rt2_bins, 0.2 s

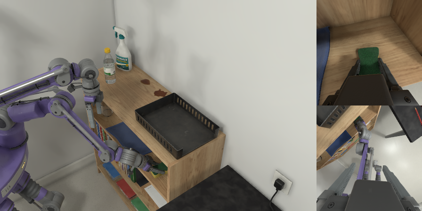R 436 85 459, 0 0 -100, 0 -100 0, 80. L 688 221 25, 58 40 -70, 57 -82 0, 49. Camera 863 -899 1351, -13 77 -62, 99 16 -1

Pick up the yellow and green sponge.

0 128 128 128 128 128 128 0 117 125 140 128 128 130 108
